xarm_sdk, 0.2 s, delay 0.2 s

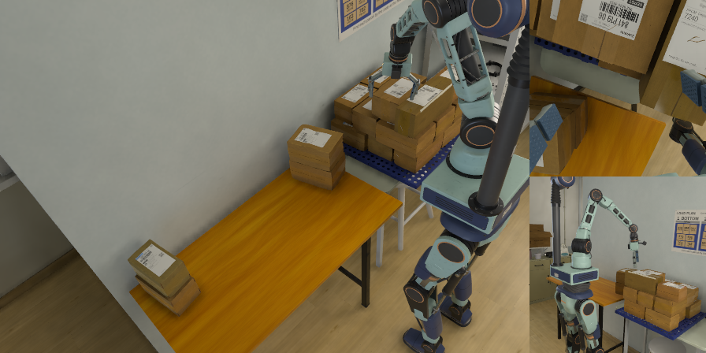R 433 -160 1076, 15 -7 -99, -83 -54 -9, 138. Base. Camera -332 1011 2027, 60 -41 -68, -67 -72 -16
arm.set_servo_cartesian([433.4, -160.3, 1076.4, -174.8, -8.0, -57.6])
arm.set_gripper_position(850)
base.move(0.0, 0.0, 0.0)

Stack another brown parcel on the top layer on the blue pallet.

arm.set_servo_cartesian([449.6, -58.7, 1074.5, -174.3, -10.8, -47.7])
base.move(0.0, 0.2, 0.0)
